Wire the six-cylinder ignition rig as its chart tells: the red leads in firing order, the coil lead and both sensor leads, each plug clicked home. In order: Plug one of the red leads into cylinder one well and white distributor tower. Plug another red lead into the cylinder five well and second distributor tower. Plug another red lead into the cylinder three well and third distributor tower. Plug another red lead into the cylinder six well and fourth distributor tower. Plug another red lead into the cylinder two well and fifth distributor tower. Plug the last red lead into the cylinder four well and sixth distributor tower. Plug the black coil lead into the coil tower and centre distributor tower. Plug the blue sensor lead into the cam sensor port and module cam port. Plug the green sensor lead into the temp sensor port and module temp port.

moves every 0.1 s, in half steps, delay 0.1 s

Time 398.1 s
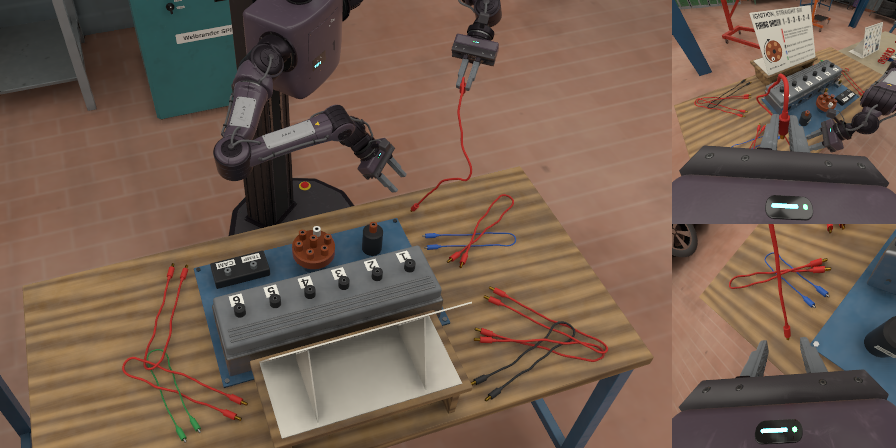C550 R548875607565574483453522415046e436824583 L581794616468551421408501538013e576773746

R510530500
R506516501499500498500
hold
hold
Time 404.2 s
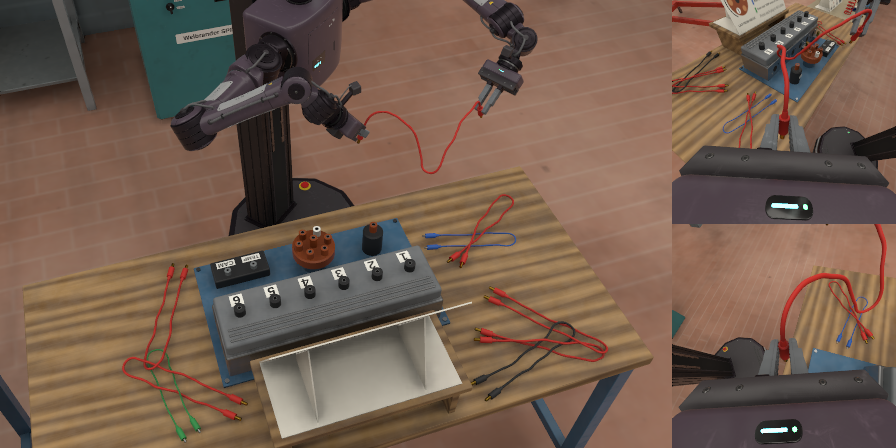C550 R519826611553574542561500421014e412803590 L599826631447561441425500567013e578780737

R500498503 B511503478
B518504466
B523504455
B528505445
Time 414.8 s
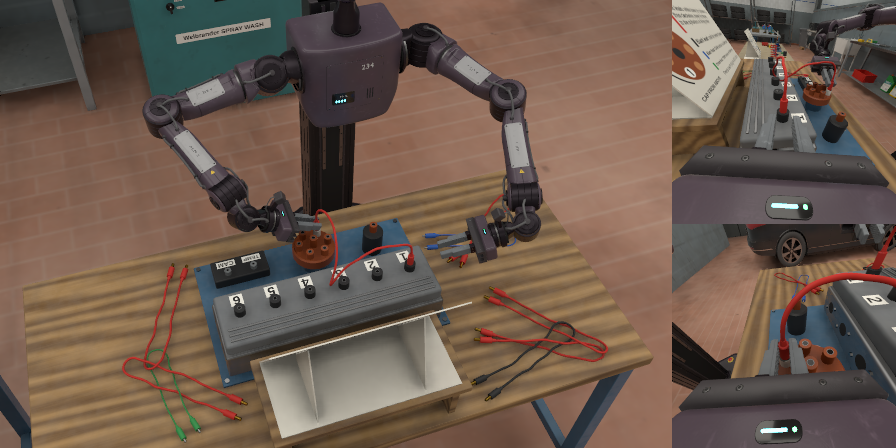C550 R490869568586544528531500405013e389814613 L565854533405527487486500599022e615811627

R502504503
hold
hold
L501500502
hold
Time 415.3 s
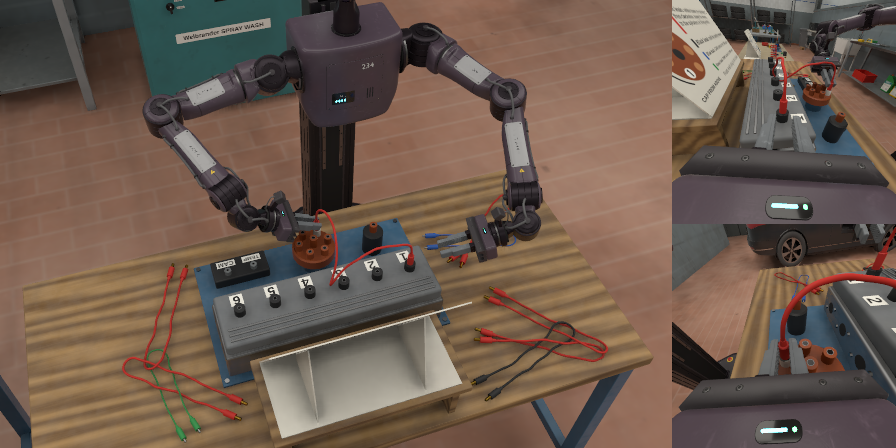C550 R490869568586544528531500405013e389814613 L565853533405527487486500599022e615811627

R501498502
hold
hold
hold
R501498502499500498515 L502490506507496500511
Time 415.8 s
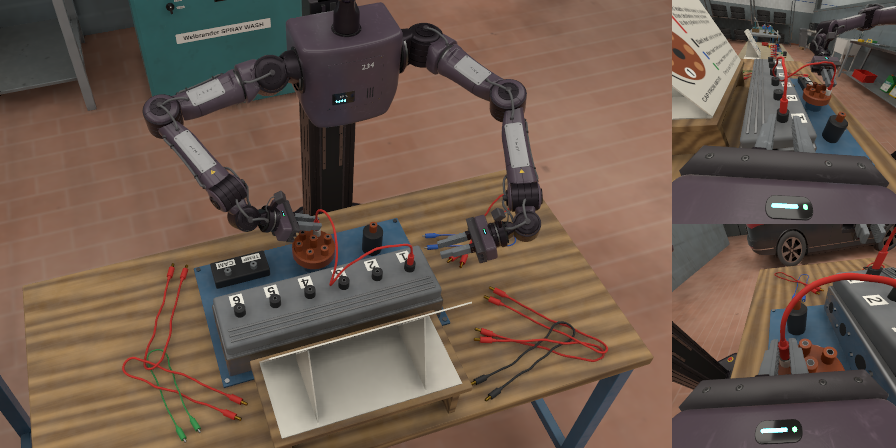C550 R490869568585544528531500405013e389814613 L565853532405527487486500599022e615811627

R501498502499500498509 L504480509516492501500
L508466511527486501500
L509456513539480500500
R496496501 L511450516550476502500
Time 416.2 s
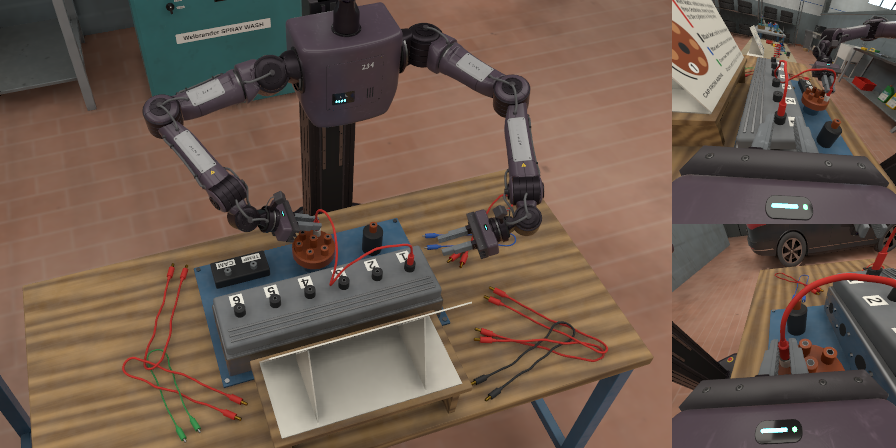C550 R490869568586543528531500405025e389814613 L566848534406529483478484596033e620806631

R486494500 L514448520556472503500
R472486495 L515450519557468501500
R459476490 L515458519558468503500
R448474485 L514466520557466504500
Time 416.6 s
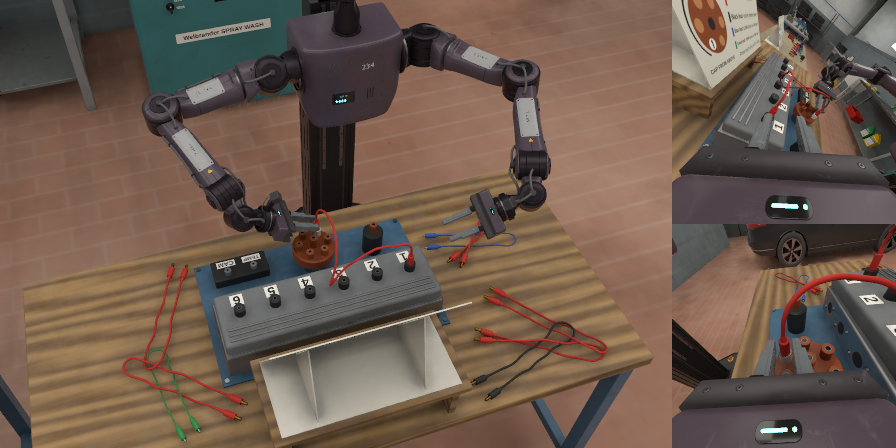C550 R485867566586543527531500405022e388811615 L569838537410536476459447574033e625801639

R442478484501500502500 L514470520557464504500
R452484487 L514474520555464505500
R467490491 L515480519553464507500
R484496499 L515486519553462507500
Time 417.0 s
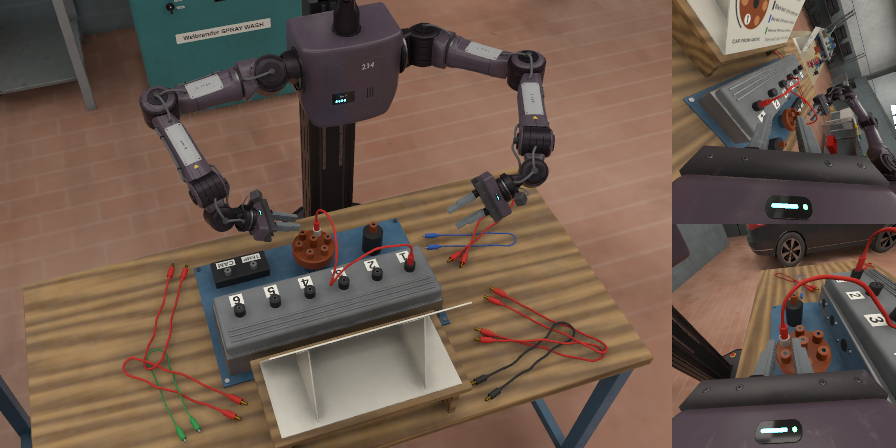C550 R473863562586544527530500405022e387809616 L572831541417545468447419525033e629799645

R497498502 L517490520553462507500
L515496521552460508500
L515502521551458506500
L515508521549456507500
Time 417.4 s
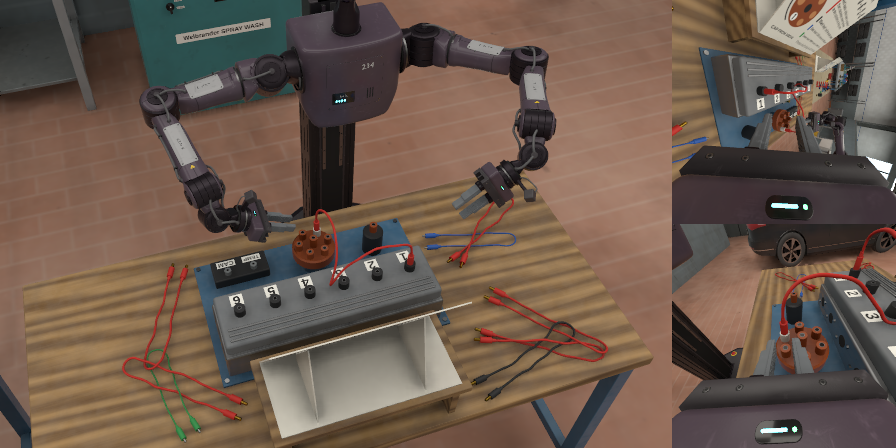C550 R473863562586544528531500405022e387809616 L575830545424553464450416481033e631799649

L515512521547456508500
L517518520547454508500
L517524520546452510500
L518530522544452511500
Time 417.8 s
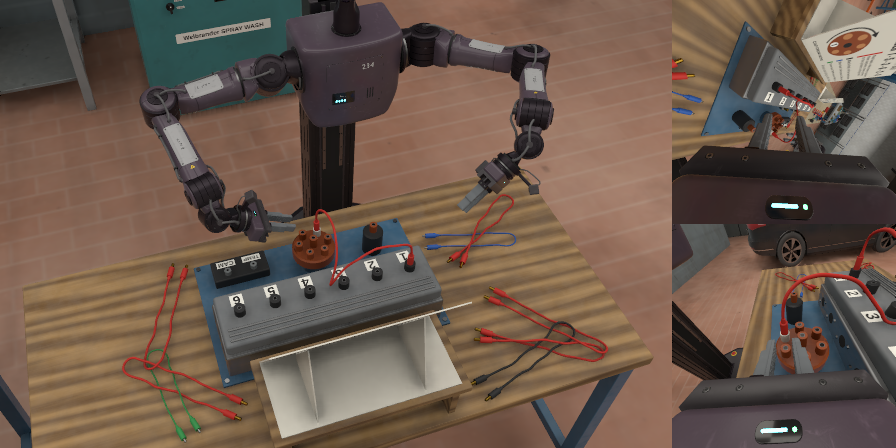C550 R473863562586544528531500405022e387809616 L579835549435564460474431433033e633801653

L518536522543450509500
L516542523540448509500
L516548523539448510500
L518556522537446511500
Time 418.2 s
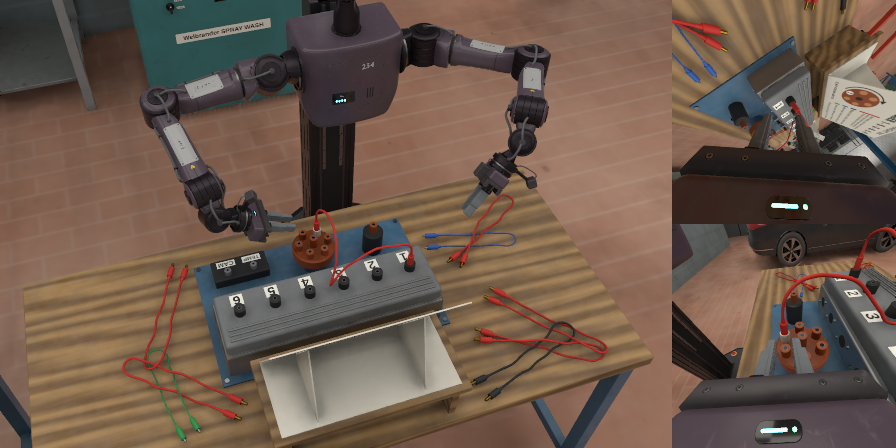C550 R473863562586544528531500405022e387809616 L583843553445572458504452412033e634805656

L519562523536444509500e506512513
L519568523533444509500
L519574523531442510500
L519584523529440509500
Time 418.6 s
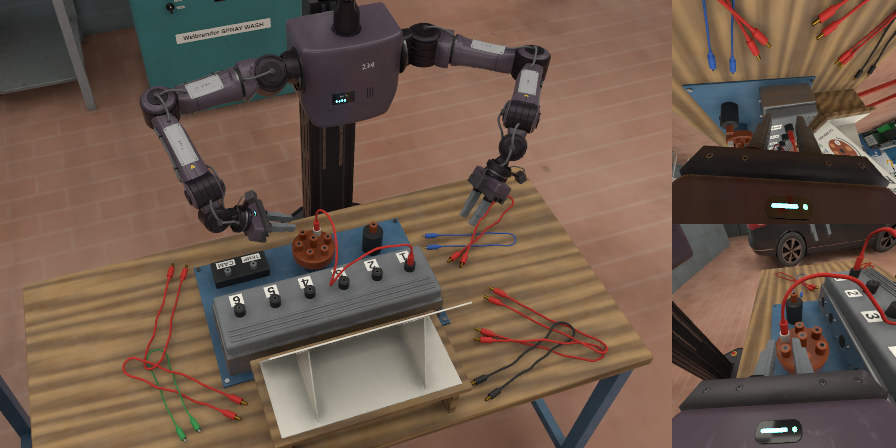C550 R473863562586544528531500405022e387809616 L587857558457580457546478414033e635809660

L516588523526442509500
L516586523521448510500
L515578519517454507500
L510560515512466504500
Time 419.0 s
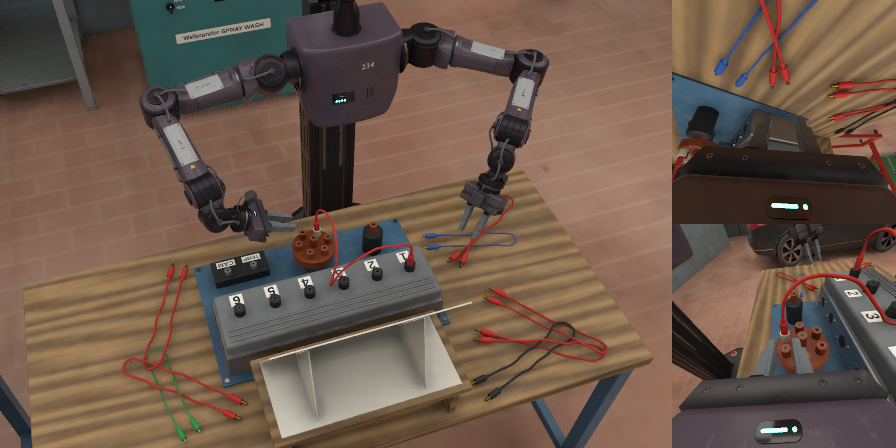C550 R473863562586544528531500405022e387809616 L591878562471586457581498441033e635815663

L505538511507480503500
L502516506503490500500
L502504503
hold
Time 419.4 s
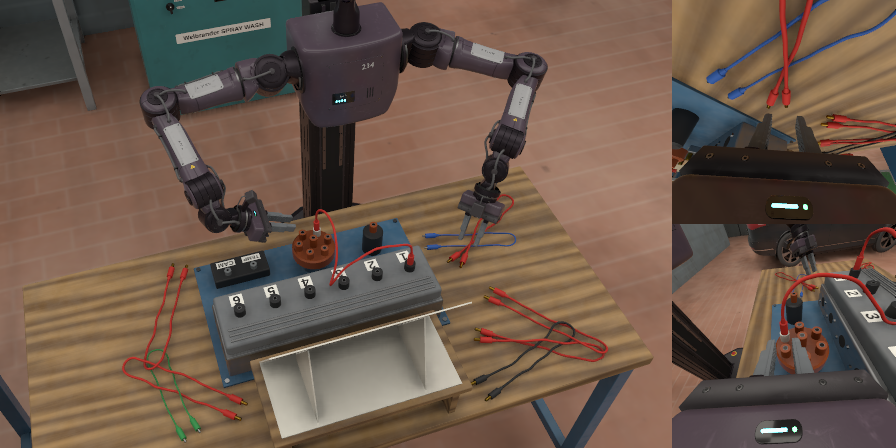C550 R473863562586544528531500405022e387809616 L591884564475587457586500450033e635816663

hold
L505502511500500500489
L510508522500498500500
L517516535498494501500
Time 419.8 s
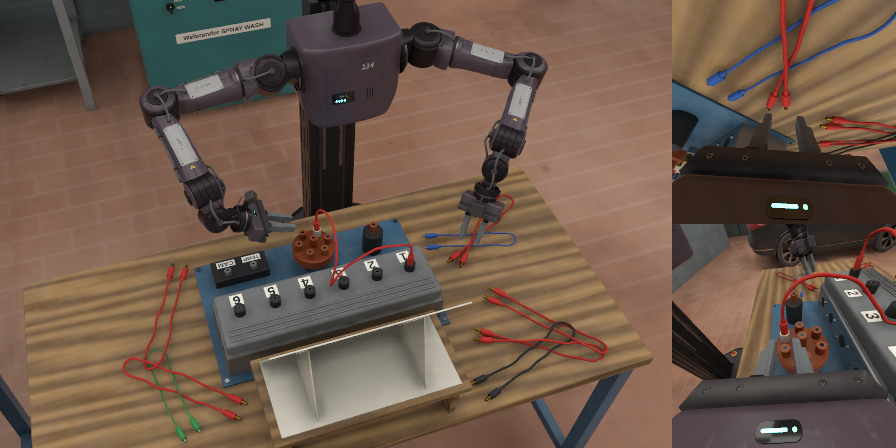C550 R473863562586544528531501405022e387809616 L592885566475587457587500450026e636816665

L525522543498492501500e508494543
L529526548500492500500
L526526548500494500500
L520528539500496500500
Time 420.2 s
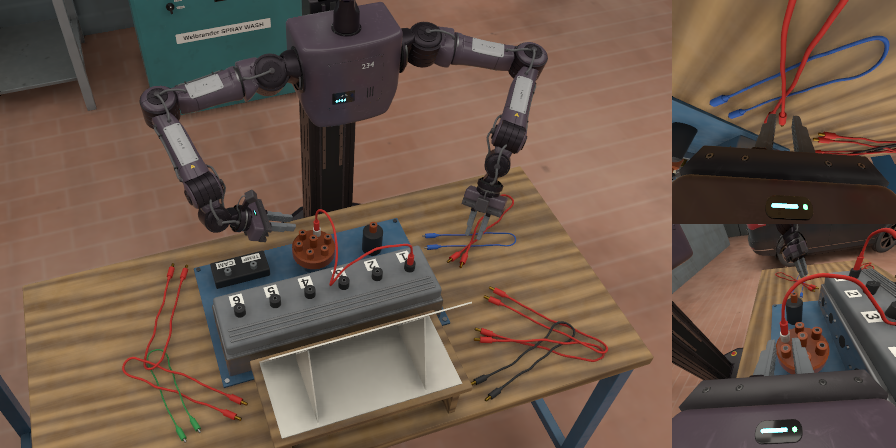C550 R473863563586544528531500405022e387809616 L599891576478587455590500456022e637815676

L515526529500496500500
L506526515
L502524506500498500511
L500520500
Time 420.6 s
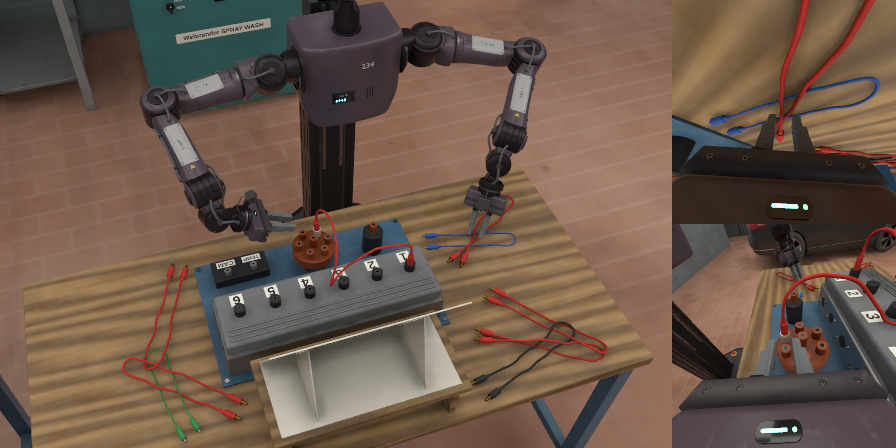C550 R473863562586544528531500405022e387809616 L600896579479587455590500457022e638816679

L496516501
L494508502
L492504503500500500504
L493500500
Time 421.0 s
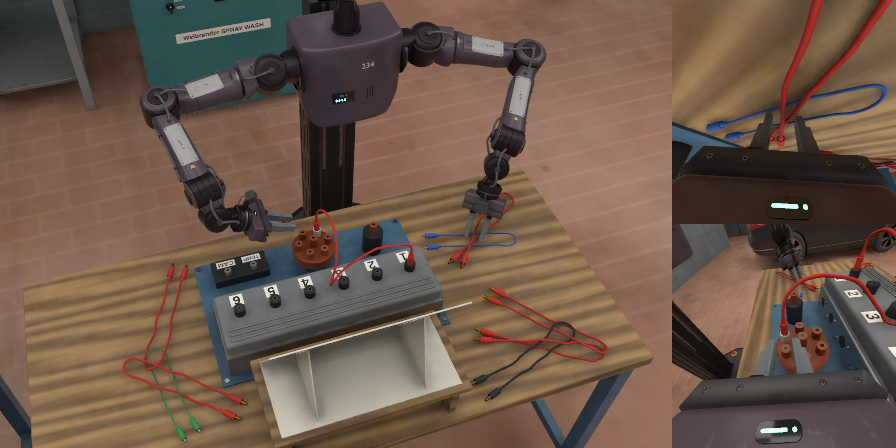C550 R473863562586544528531500405022e387809616 L599899579479587455591500458033e637817678

L492496496
L491496487
L491496480
L491496477
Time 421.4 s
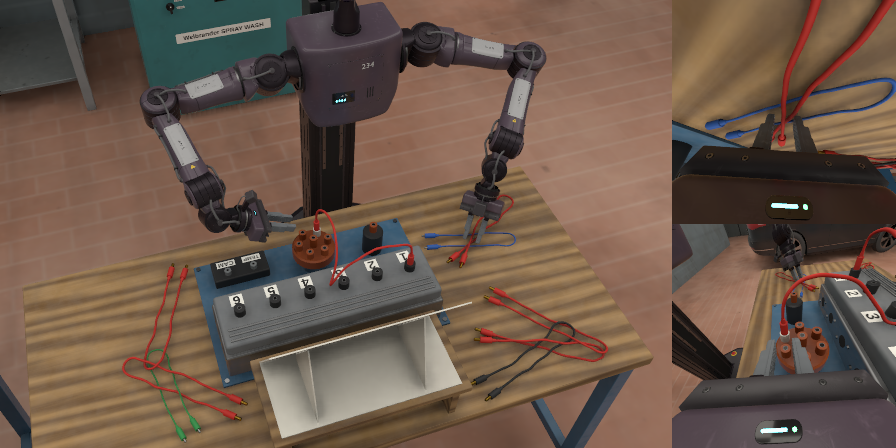C550 R473863562586544528531500405022e387809616 L597898576479587455591500458026e637818675

L490498478
L490498478
L491498480
L490498478
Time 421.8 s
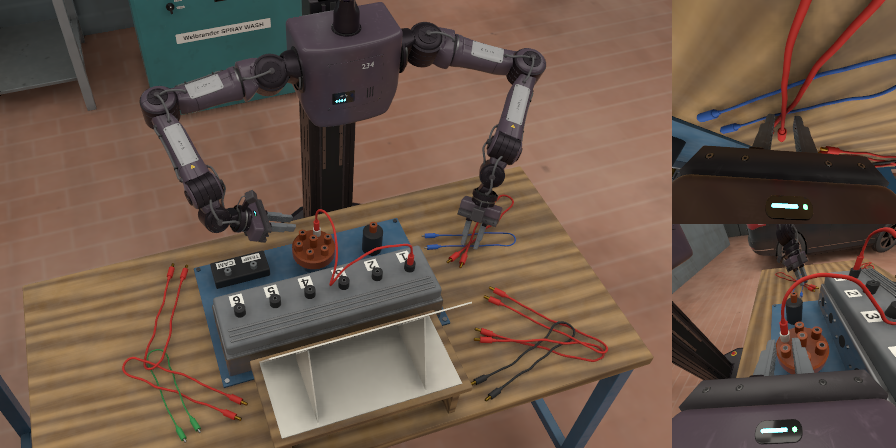C550 R473863562586544528531500405022e387809616 L595898570479587455591500458026e636819670

L490500478
L490500478
L491498477
L491498477
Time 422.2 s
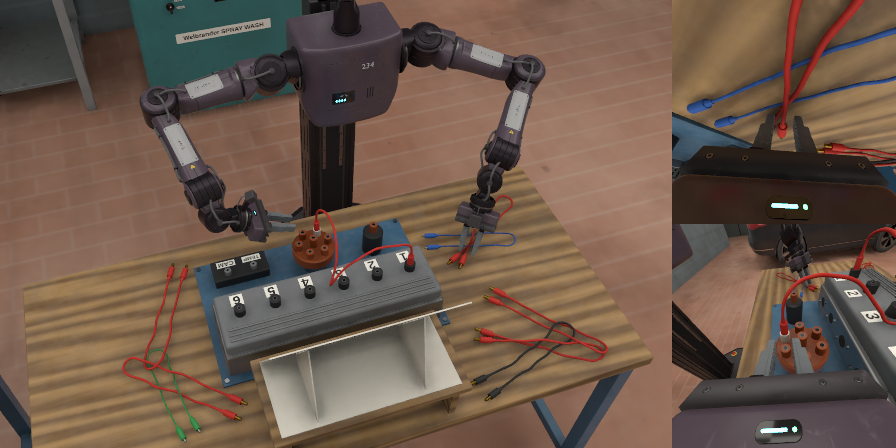C550 R473863562586544528531500405022e387809616 L593898565479587455591500458026e635821664

L491500480
L492502486e494500477
L496504491e496498483
L499504496
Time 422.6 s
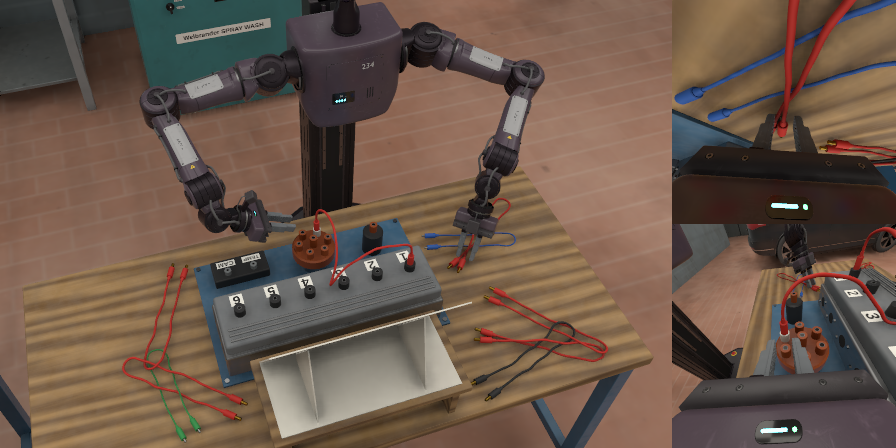C550 R473863562586544528531501405022e387809616 L591899561479587455591500458026e634821660

L498504501
hold
hold
L501502502500500500473
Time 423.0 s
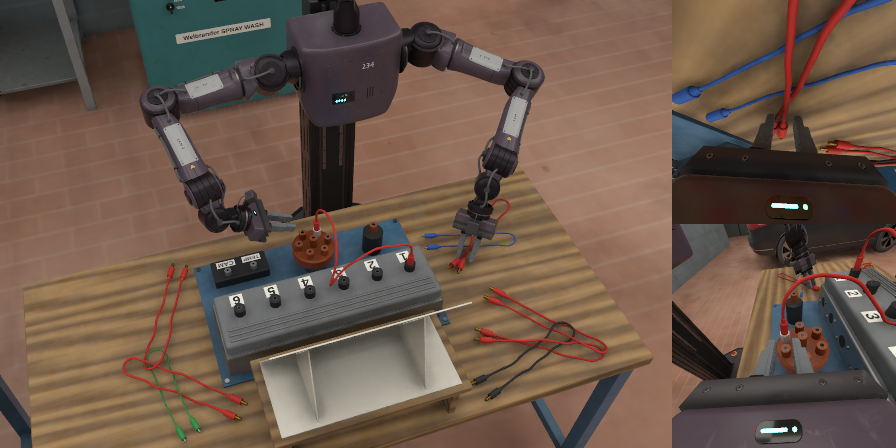C550 R473863562586544528531500405022e387809616 L591899561479587455591500458026e634821660

hold
hold
hold
hold
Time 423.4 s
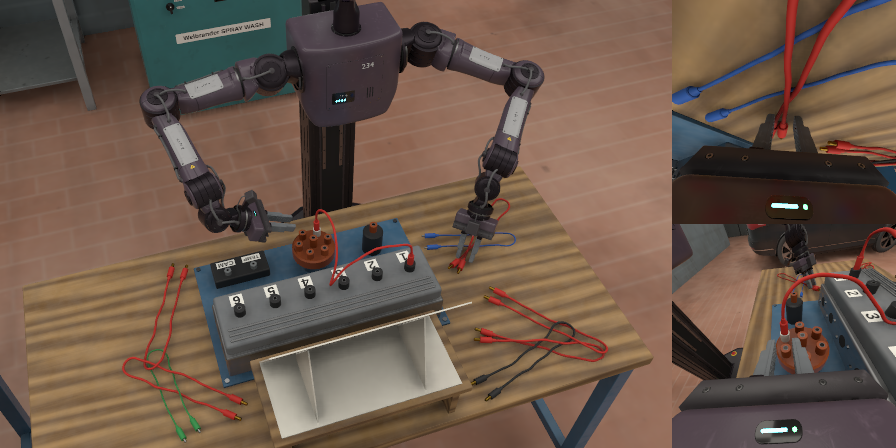C550 R473863562586544528531500405022e387809616 L591899561479587455591500458017e634821660

hold
hold
hold
hold
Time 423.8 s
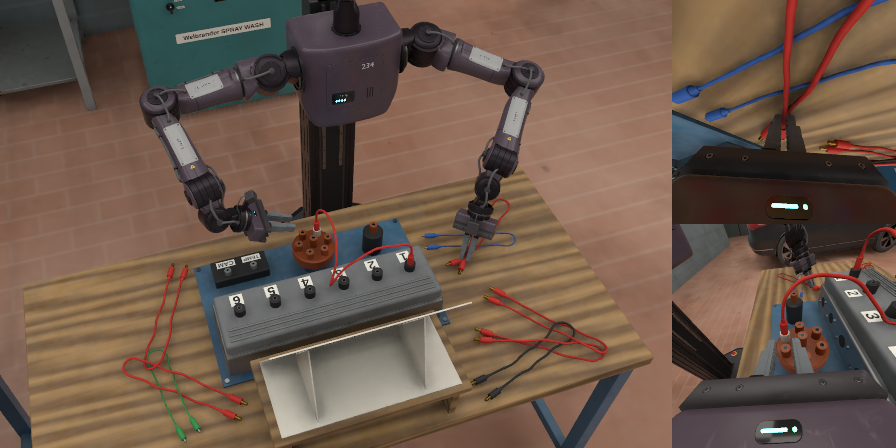C550 R473863562586544528531500405022e387809616 L591899561479587455591500458007e634821660

hold
L501496504
L502488503
L509482499
L515480494
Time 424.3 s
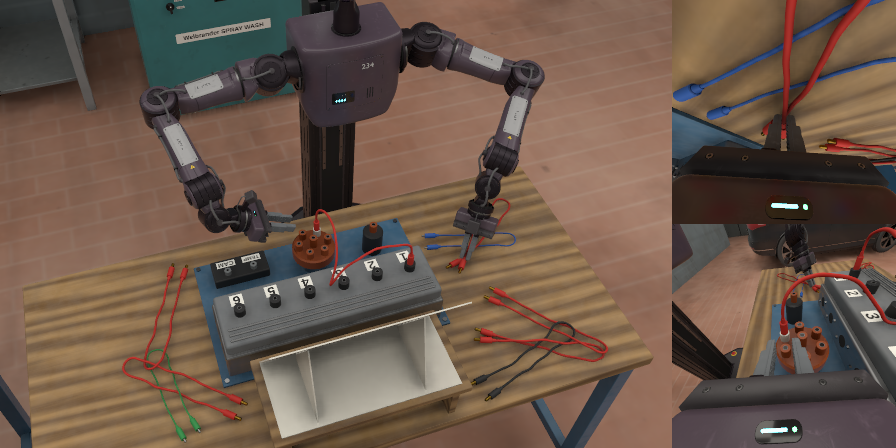C550 R473863562586544528531500405022e387809616 L592897561479587455591500458007e634821660

L525488490
L531498488
L523508491
L514514495500500500523
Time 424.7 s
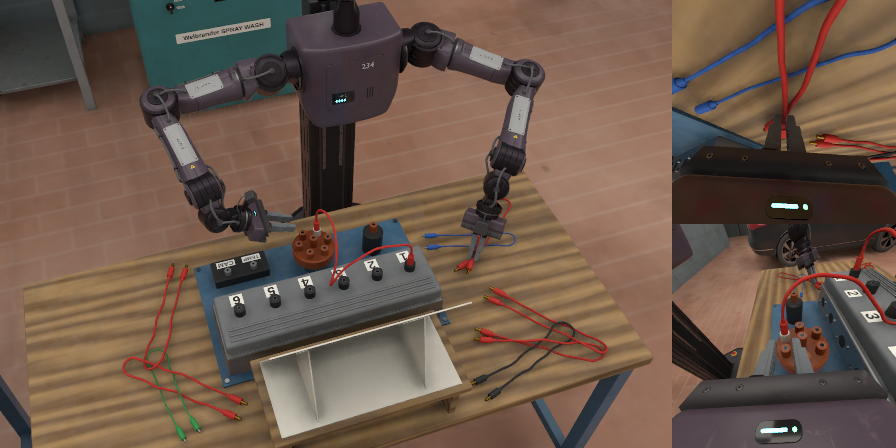C550 R473863562586544528531500405022e387809616 L597897558479587455591500458007e634820659

L506514498
L503508500
L500504503
hold
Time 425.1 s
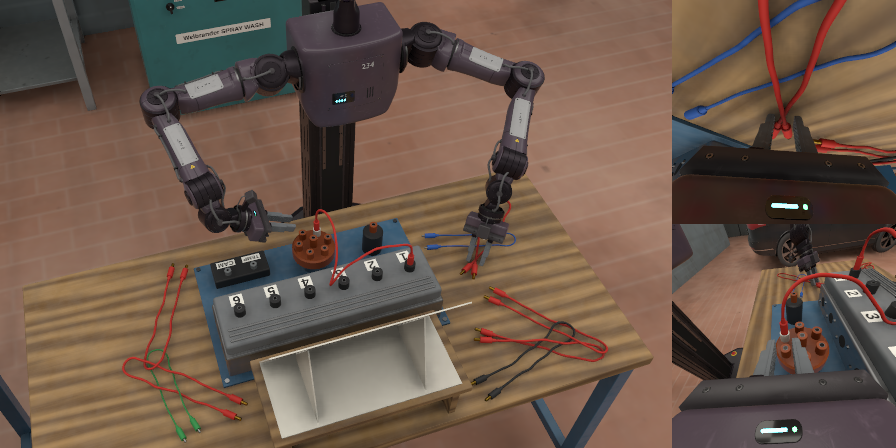C550 R473863562586544528531500405022e387809616 L598899558479587455591500457030e633821659

hold
hold
L501494502
L500488500498500501504
L498472497
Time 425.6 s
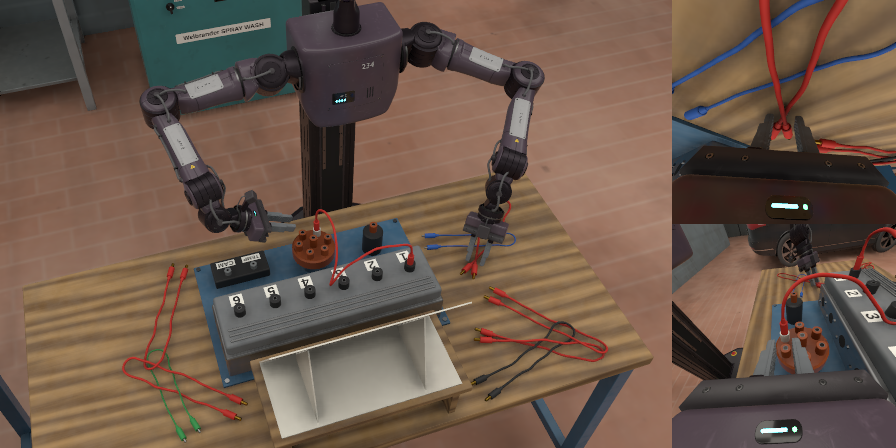C550 R473863562586544528531501405022e387809616 L598898558479587455591500458030e633821659

L497458495
L495446493
L496444491
L497454492
